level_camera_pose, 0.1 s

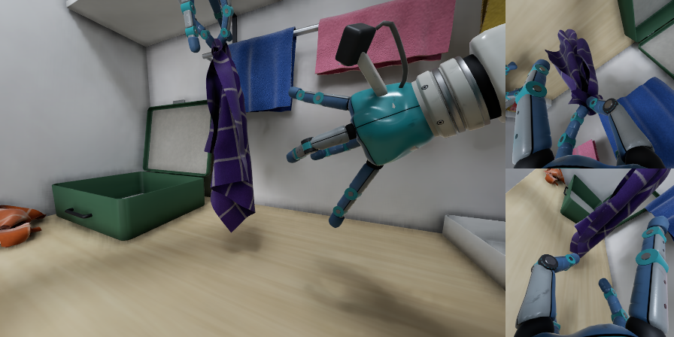R 78 18 257, -62 37 69, 75 0 66, 44, tips 0 -29 123, 93 0 111, 0 29 123, -94 0 110. L -69 -181 352, 20 86 47, -96 6 29, 0, tips 0 3 123, 75 0 122, 0 -10 122, -83 0 119. Base. Head 8 8. Camera 1056, 0 14 99, 100 0 0
R519504314438537569575500566044t500500500i500500500m500500500r500500500 L483455338520586547404506529000t500500500i500500500m500500500r500500500 B500500500 E500500

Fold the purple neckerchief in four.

R519505314439537569575501566044i503500497r498500498 Lt500474478m500536468r499500499
